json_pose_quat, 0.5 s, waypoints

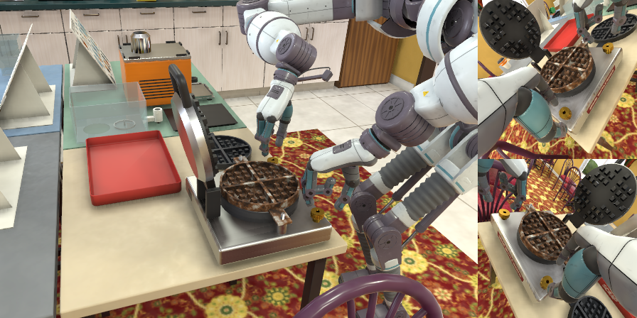R 541 184 130, -1 0 -100, 70 72 -1, 27, tips 21 24 153, 22 90 155, 9 53 87. L 463 423 116, 0 0 -100, -96 27 0, 26, tips 21 -27 153, 22 -90 155, 9 -55 86. Camera 750 1134 640, -11 -86 -50, -99 10 4
{"right": {"position": [0.541, 0.184, 0.130], "rotation": [0.004, -0.377, -0.926, 0.001], "gripper": 0.027, "thumb": [0.021, 0.024, 0.153], "index": [0.022, 0.090, 0.155], "middle": [0.009, 0.053, 0.087]}, "left": {"position": [0.463, 0.423, 0.116], "rotation": [0.002, -0.603, 0.798, -0.001], "gripper": 0.026, "thumb": [0.021, -0.027, 0.153], "index": [0.022, -0.090, 0.155], "middle": [0.009, -0.055, 0.086]}}

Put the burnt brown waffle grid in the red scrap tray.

{"right": {"position": [0.574, 0.280, 0.155], "rotation": [0.003, -0.318, -0.948, 0.003], "gripper": 0.016, "thumb": [0.022, 0.032, 0.153], "index": [0.023, 0.083, 0.155], "middle": [0.009, 0.054, 0.093]}, "left": {"position": [0.419, 0.447, 0.126], "rotation": [0.001, -0.603, 0.798, -0.002], "thumb": [0.022, -0.026, 0.153], "middle": [0.009, -0.054, 0.092]}}
